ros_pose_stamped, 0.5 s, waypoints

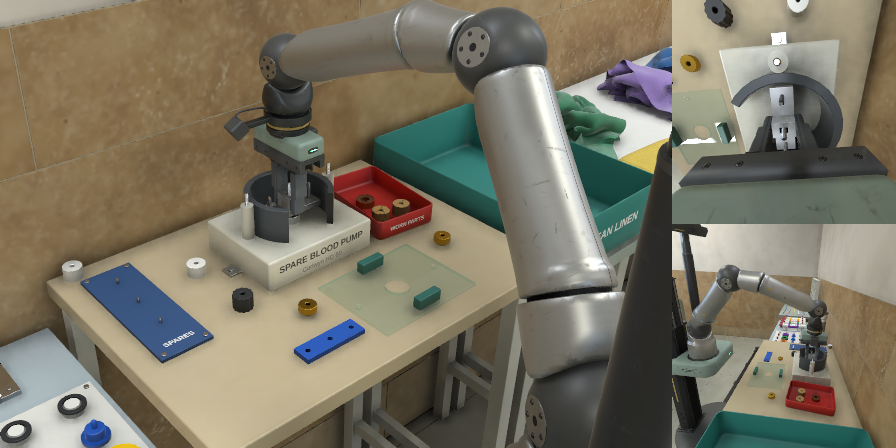R 634 -103 83, 0 0 -100, 100 1 0, 30. Camera -239 576 710, 64 -57 -52, -66 -75 1
pose: {position: {x: 0.6344, y: -0.1032, z: 0.0832}, orientation: {x: -0.703, y: -0.711, z: 0.000, w: 0.001}}
gripper: {position: 0.0298}

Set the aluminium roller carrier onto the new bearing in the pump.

pose: {position: {x: 0.6346, y: -0.1030, z: 0.0795}, orientation: {x: -0.703, y: -0.711, z: 0.000, w: 0.001}}
gripper: {position: 0.0000}
